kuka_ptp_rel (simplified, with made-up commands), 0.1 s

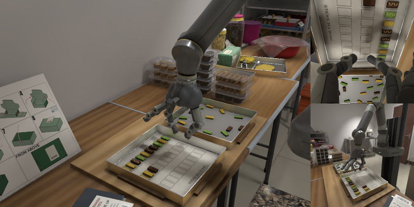R joints -34 23 -7 121 -7 38 8, 473 217 101, 5 1 -100, 99 14 6, 26, tips 0 -26 176, 30 124 157, 0 23 178, -30 124 157. Torso joints 666. Camera -60 897 608, 63 -65 -43, -72 -69 -1

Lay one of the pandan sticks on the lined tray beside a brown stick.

PTP_REL {A1 3.95, A2 -0.59, A3 0.09, A4 1.54, A5 0.93, A6 -0.54, A7 -4.41}
GRIP(26.0)
